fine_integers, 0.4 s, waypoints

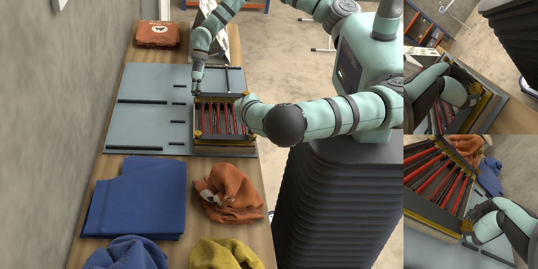R 525 -241 79, 0 0 -100, 26 97 0, 16, tips 8 24 104, 20 53 105, 5 52 104. L 348 -1 80, -1 0 -100, 26 97 -1, 16, tips 12 -27 104, 20 -58 105, 5 -53 104. Base. Camera 563 979 927, -4 -75 -66, -100 1 5
52497,-24135,7922,4119,31092,-43,1590,802,2390,10368,1965,5274,10517,505,5206,10449,34782,-55,7976,-4093,-31073,85,1615,1238,-2667,10367,1993,-5757,10543,533,-5326,10364,0,0,0

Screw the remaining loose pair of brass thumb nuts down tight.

52445,-24110,7897,4133,31092,-34,2103,771,2073,10379,1975,5574,10535,502,5452,10477,34912,-88,7983,-1983,-31319,-36,2086,1234,-2501,10386,1983,-6063,10557,533,-5623,10379,-22,12,1
